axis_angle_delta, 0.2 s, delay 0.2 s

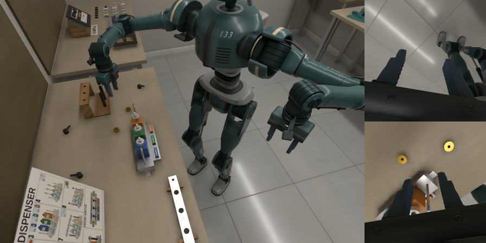R 443 -311 1026, -1 1 -100, -88 -48 0, 40. L 258 409 1109, 0 -1 -100, 0 -100 1, 60. Base. Camera 771 486 1687, -47 -48 -74, -70 71 -2

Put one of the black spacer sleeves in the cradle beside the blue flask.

right position: 0.3 -11.3 -3.4; rotation: 0.15 0.05 0.99 1.2
left position: 0.0 0.0 0.0
base: 0.0 0.0 0.0
